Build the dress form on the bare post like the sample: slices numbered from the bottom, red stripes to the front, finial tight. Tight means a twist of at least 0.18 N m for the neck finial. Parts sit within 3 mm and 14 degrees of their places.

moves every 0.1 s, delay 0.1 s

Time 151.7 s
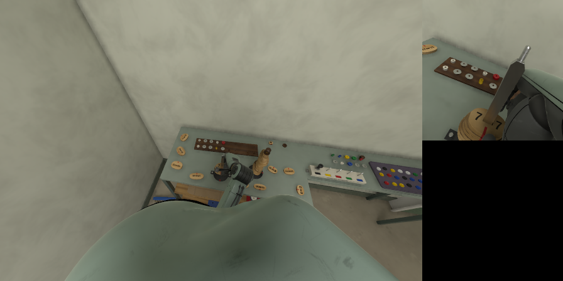C554 R520692340472596506522500598027t522524629i522588631m508553579r486551570e492667237 E460554

R530494477500515499500m500500507r500499506
R539499470500521499500m500500507r500499506
R545505468499524499500t500499501m500500505r500499505
R548510469499525499500t500500501m500500504
R550513473499524499500t501500501
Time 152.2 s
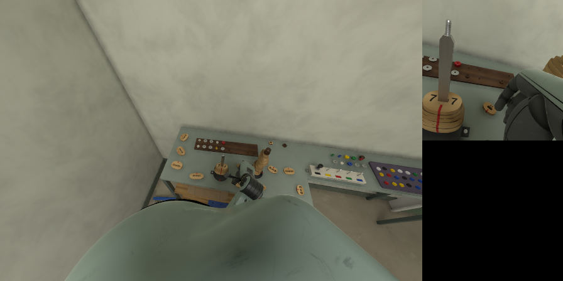C554 R542692326477596516557500582034t520519634i521593636m508552588r487549579e485666231 E460554

R552514478499523498500t501500500r500500501
R553515483498523498500
R555515488499523499500
R556515491499522499500
R556515493499521499500
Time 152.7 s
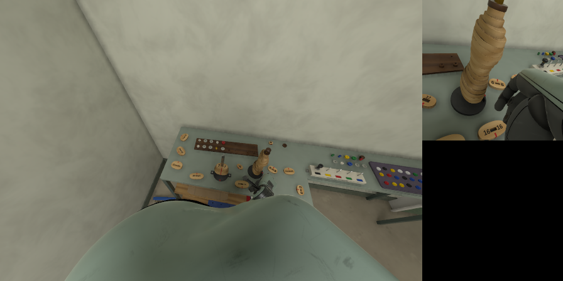C554 R572700317485596522586501551034t521519634i521593636m508553589r487549580e489667236 E460554

R556514495499521498500
R557513496499520498500
R557513496499519499500
R557513496499519499500
R557512496499519498500
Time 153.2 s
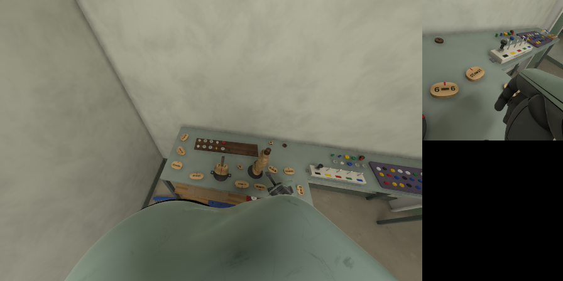C554 R603708315494597525599501517034t521519634i521593636m508553589r487549580e504666246 E460554

R557512496499518498500
R554512496499517499500
R551511496499516499500
R542509497499513499500
R530506498499509499500
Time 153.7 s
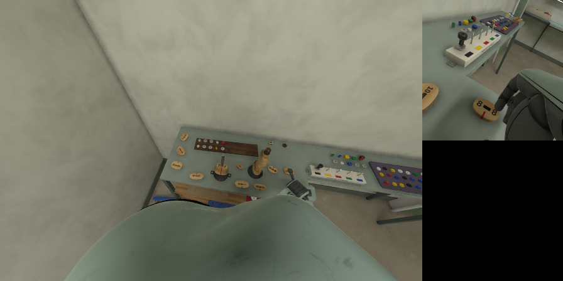C554 R631714313502597524599501487034t521519634i521593636m508553589r487549580e524661256 E460554

R517503499500506499500
hold
R501500501
hold
hold
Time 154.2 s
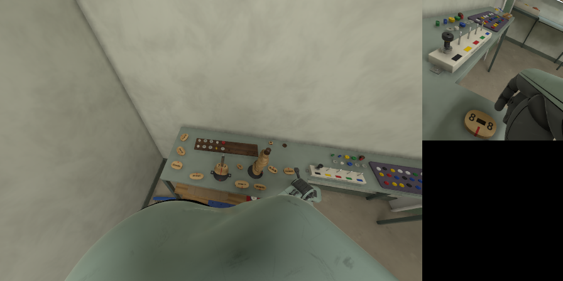C554 R635715313504597524598501482034t521519634i521593636m508553589r487549580e527659258 E460554

hold
R503507505499499499500t501502497i501499497
R506515508t500501500i500499500
R505519507t500504499i500496499m500500498r500500498
R502518503t500501498i500499499m499500500r500499500
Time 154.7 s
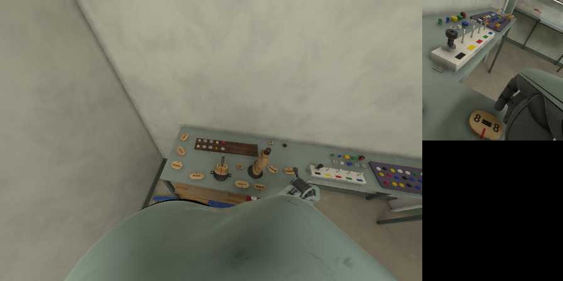C554 R637720315504597523599500483031t521521633i521591635m508553589r487549579e530658260 E460554

R500510500t500502500i500498499r500500499
R499504499t500503500i500497499m500500497r500501497
Rt500504500i500496499r500500496
Ri501496498m501500496r500500496
Rt500501500i500500499m500500496r500500497
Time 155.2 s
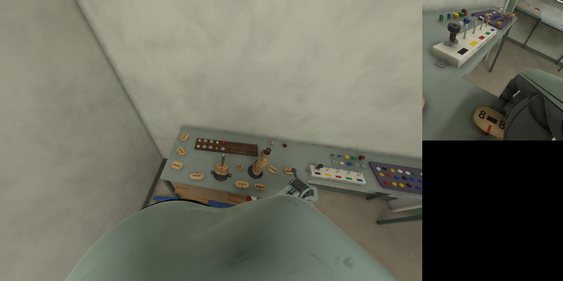C554 R637722315504597524599500483025t522525631i522586632m508553585r487548575e530658260 E460554

R500504499t500502500i500499499m500500496r500500497
R500505499t501506497i501496497m500500496r500501497
R500505499500500500500i501495497m500500496r500501497
R501504500t500506498i501495498m500500496r500501497
Rm500500497r500501497
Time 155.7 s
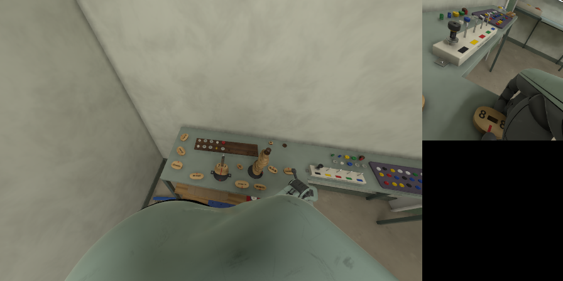C554 R638723315504597524599500483021t522528628i523584630m508553579r487550570e530658261 E460554

Rm500501497
Rt500505499r500501498
R500502499i500495499r500501499
R500501499
R499499499
R498492499
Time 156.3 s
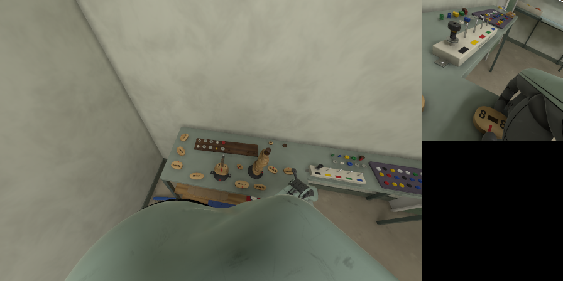C554 R637723315504597524599500483021t522528628i523584630m508554576r486551567e530658260 E460554

R496483500500499500500t500503500i500497499
R485475500500494500500t500502500i500498499m500500502r500500502
R470472500500490500500m500499504r500499503
R459471500500487500500m500499504r500499503
R454470501500485501500t500503499i500496499
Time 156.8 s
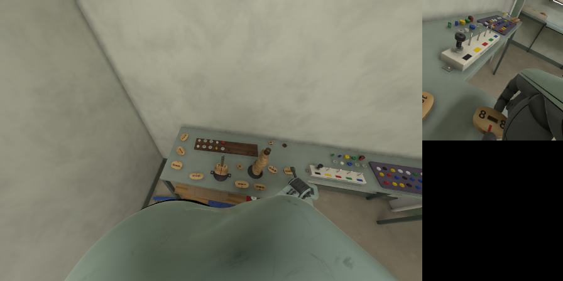C554 R628712315502597524600499493021t522528629i522584630m508553579r487551570e520662255 E460554

R452470502500484501500i501496499m500501500
R450470503500483501500t501504499i501495499m500501498r500500499
R449470503500482501500t501505499m500501497r500501498
R449469502500482501500
R450468503500482501500m500500498r500501498
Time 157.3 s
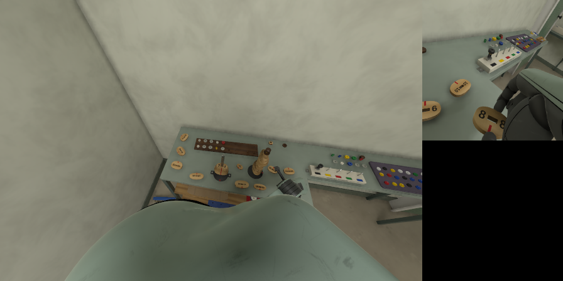C554 R601695316496597523597499524021t523528629i523584630m508554577r486551569e504666247 E460554

R450468504500482502500
R451468506500482502500
R451468507500482501500
R451467509500481501500
R451467511500481502500
